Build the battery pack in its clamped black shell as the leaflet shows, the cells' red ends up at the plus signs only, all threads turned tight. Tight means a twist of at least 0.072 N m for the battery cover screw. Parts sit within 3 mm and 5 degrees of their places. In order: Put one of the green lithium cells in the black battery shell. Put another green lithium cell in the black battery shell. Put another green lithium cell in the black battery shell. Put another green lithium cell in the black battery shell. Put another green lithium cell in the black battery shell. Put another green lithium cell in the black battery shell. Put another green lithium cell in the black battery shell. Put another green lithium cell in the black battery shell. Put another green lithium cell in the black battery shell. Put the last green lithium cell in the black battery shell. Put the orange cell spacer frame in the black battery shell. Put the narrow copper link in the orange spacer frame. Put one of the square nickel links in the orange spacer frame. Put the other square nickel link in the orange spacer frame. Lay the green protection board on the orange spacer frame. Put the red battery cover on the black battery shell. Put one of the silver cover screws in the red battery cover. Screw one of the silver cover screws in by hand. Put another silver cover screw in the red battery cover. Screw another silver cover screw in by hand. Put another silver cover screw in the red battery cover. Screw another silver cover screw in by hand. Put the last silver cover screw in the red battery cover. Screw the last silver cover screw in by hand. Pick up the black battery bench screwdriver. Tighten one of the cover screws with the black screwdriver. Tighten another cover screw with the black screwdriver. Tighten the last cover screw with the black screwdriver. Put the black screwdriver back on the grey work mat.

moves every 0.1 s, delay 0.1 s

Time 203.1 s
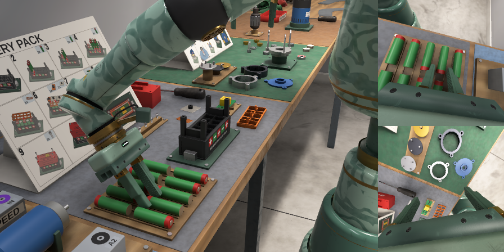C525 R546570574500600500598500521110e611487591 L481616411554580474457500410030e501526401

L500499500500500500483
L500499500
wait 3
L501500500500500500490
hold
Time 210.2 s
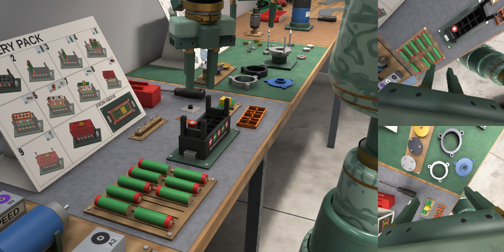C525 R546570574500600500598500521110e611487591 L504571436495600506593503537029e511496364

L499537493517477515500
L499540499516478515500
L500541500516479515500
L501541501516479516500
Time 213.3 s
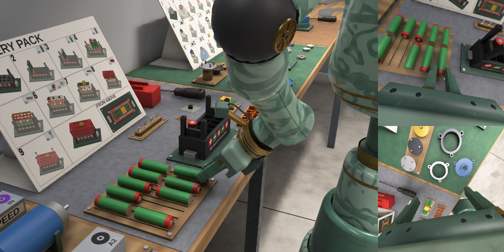C525 R546570574500600500598500521110e611487591 L505613432437571531544500590020e516524370

L499463499487518491500
L500458499483524488500
L500456500481527486500
L500456501481528485500
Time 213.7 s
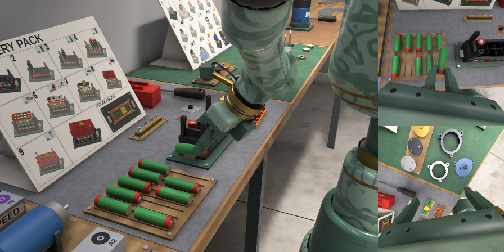C525 R546570574500600500598500521110e611487591 L504595432459587529571510570020e517504359

L501457502482527485500
L501457502481528485500
L501456503479530485500
L502462511477531487500e468496532
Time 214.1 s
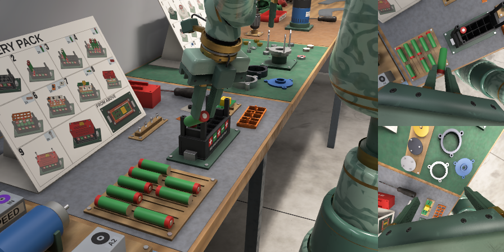C525 R546570574500600500598500521110e611487591 L505577432488598513594507533020e517496358

L502472522475532490500
L501483533474532495500
L501492542474531500500
L502497546474531504500
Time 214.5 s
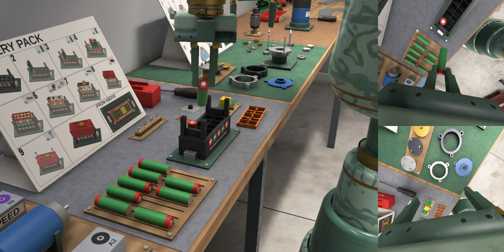C525 R546570574500600500598500521110e611487591 L505569444496598480599502487020e497496387

L503499547475532507500
L503505541477532510500
L502514532479531512500
L502522519482528512500
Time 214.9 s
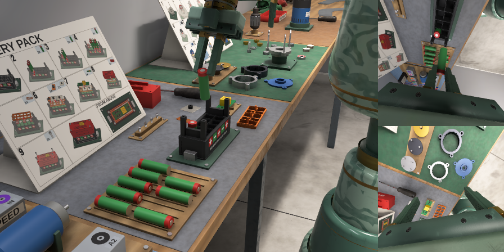C525 R546570574500600500598500521110e611487591 L506572461468584455583501444020e493495428

L501527508485524511500
L501526502490517509500
L501521500496509505500
L501513499499503501500
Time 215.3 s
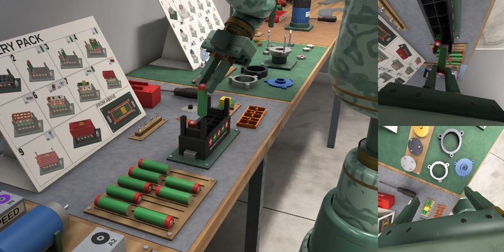C525 R546570574500600500598500521110e611487591 L506582463447571454566500424020e497503443

hold
hold
hold
hold
hold
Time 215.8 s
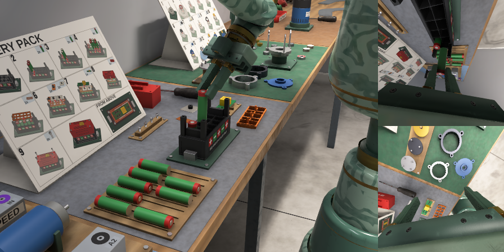C525 R546570574500600500598500521110e611487591 L506583463447571454565500424020e497504442

L500501500
L500507500
L500514499499500501500
L501518499
L501518500e505519499
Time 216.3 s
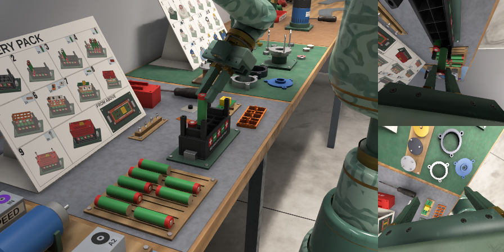C525 R546570574500600500598500521110e611487591 L506587463447570453565499424020e498506443

L501519500
L500520499
L500520500
L500517500
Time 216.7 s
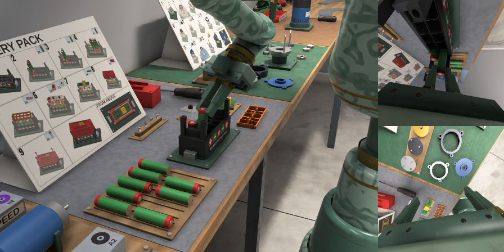C525 R546570574500600500598500521110e611487591 L506596463446570453565499424020e501516442

L501511500500500500500
L501505500
hold
hold
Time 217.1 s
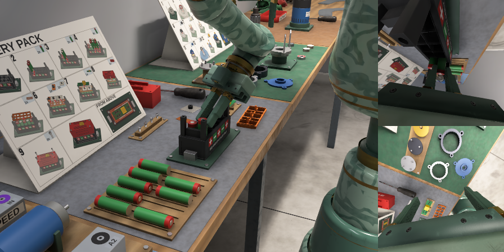C525 R546570574500600500598500521110e611487591 L506600463446570453565499424020e502518442

hold
L500499500
L500499500500500500510
L500499500500500500505
L501498500
L501488499
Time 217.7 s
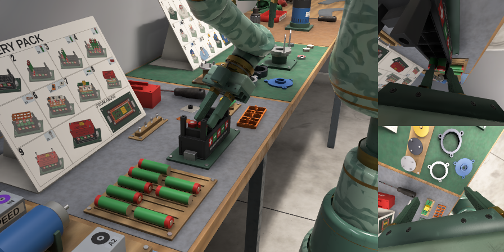C525 R546570574500600500598500521110e611487591 L506600463446570453565499424025e502518442

L500476499502499500500
L499467499508493501500
L498465498516486502500
L492473491524479503500e483477459
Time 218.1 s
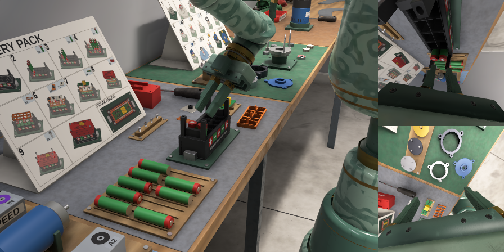C525 R546570574500600500598500521110e611487591 L506590463449573455570506429025e497507439

L484485482529475504504
L478495475532473505500
L475499473533472505500
L475500473533472504500
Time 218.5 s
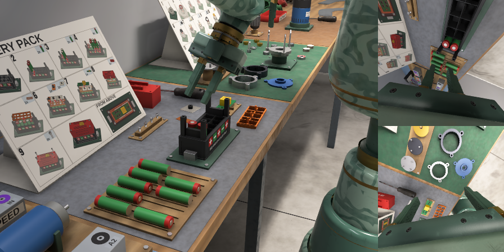C525 R546570574500600500598500521110e611487591 L499584456457586473588534467029e493504409

L476501473533472505500
L478504475533472505500
L481509479533473505500
L485516484533473505500
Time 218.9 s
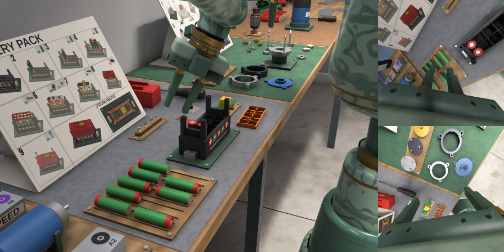C525 R546570574500600500598500521110e611487591 L490585446458591495589542517029e499504385

L490522489533473505500
L495529494534472505500
L498534497533473505500
L501533500530476504500
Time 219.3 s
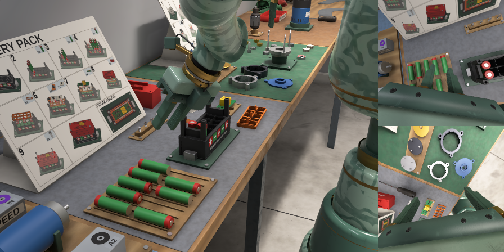C525 R546570574500600500598500521110e611487591 L485593441448583519569527567029e508508371

L502530501526480503500e506525505
L502525501517487502500e503520508
L502519501508494501500
L501510500
